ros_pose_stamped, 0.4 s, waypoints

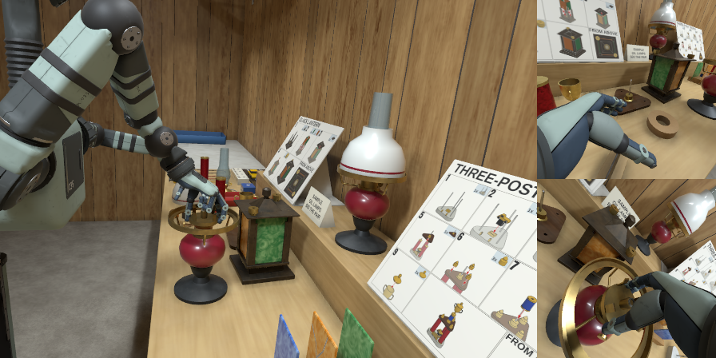R 412 -39 193, -1 -1 -100, 99 -15 0, 62, tips 12 2 106, 20 77 107, 5 77 105, -8 35 47. L 400 365 108, -10 -81 -57, -99 13 -1, 81, tips 13 10 103, 18 -89 104, 3 -90 105, -11 -90 102. Base. Camera 345 -840 502, 25 93 -25, 97 -24 8
right_pose: {position: {x: 0.4118, y: -0.0392, z: 0.1930}, orientation: {x: 0.758, y: 0.652, z: -0.005, w: 0.002}}
right_gripper: {position: 0.0622}
right_thumb: {thumb_x: 0.0123, thumb_y: 0.0023, thumb_z: 0.1062}
right_index: {index_x: 0.0196, index_y: 0.0773, index_z: 0.1075}
right_middle: {middle_x: 0.0050, middle_y: 0.0770, middle_z: 0.1052}
right_ring: {ring_x: -0.0084, ring_y: 0.0348, ring_z: 0.0472}
left_pose: {position: {x: 0.3995, y: 0.3653, z: 0.1082}, orientation: {x: 0.584, y: -0.668, z: 0.306, w: 0.346}}
left_gripper: {position: 0.0806}
left_thumb: {thumb_x: 0.0126, thumb_y: 0.0103, thumb_z: 0.1033}
left_index: {index_x: 0.0177, index_y: -0.0890, index_z: 0.1043}
left_middle: {middle_x: 0.0034, middle_y: -0.0895, middle_z: 0.1052}
left_ring: {ring_x: -0.0105, ring_y: -0.0901, ring_z: 0.1021}
base: {forward: 0.0000, left: 0.0000, turn_left: 0.000}

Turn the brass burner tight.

right_pose: {position: {x: 0.4121, y: -0.0400, z: 0.1934}, orientation: {x: 0.802, y: 0.598, z: -0.006, w: 0.002}}
right_gripper: {position: 0.0476}
right_thumb: {thumb_x: 0.0130, thumb_y: 0.0424, thumb_z: 0.1012}
right_index: {index_x: 0.0184, index_y: 0.0611, index_z: 0.1083}
right_middle: {middle_x: 0.0045, middle_y: 0.0521, middle_z: 0.0994}
right_ring: {ring_x: -0.0084, ring_y: 0.0356, ring_z: 0.0464}
left_pose: {position: {x: 0.4000, y: 0.3641, z: 0.1085}, orientation: {x: 0.584, y: -0.668, z: 0.306, w: 0.345}}
base: {forward: -0.0003, left: 0.0002, turn_left: 0.000}
